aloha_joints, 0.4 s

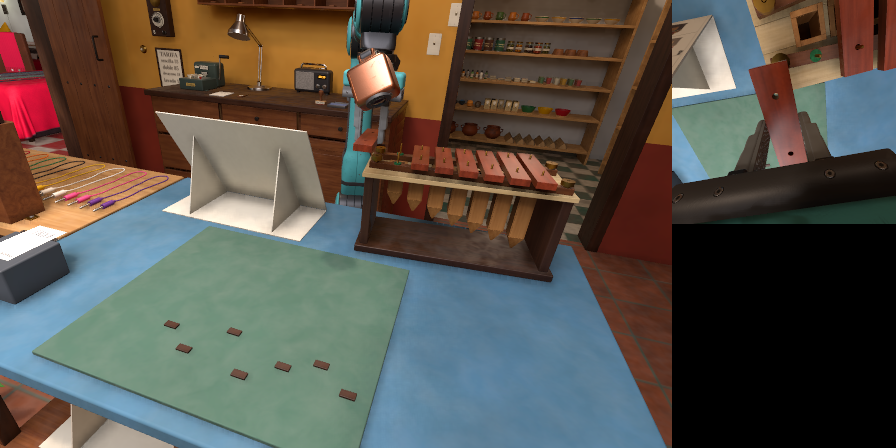R joints 0 -4 93 0 91 14, 615 -2 1064, 0 0 -100, 24 97 0, 35. Base. Camera 1351 -55 1248, -88 -1 -47, -3 100 4
[0.002, -0.069, 1.624, -0.002, 1.583, 0.237, 0.32, 0.000, 0.000, 0.000]

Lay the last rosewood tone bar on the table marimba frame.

[-0.142, -0.185, 1.750, 0.006, 1.576, 0.348, 0.28, 0.000, 0.000, 0.000]
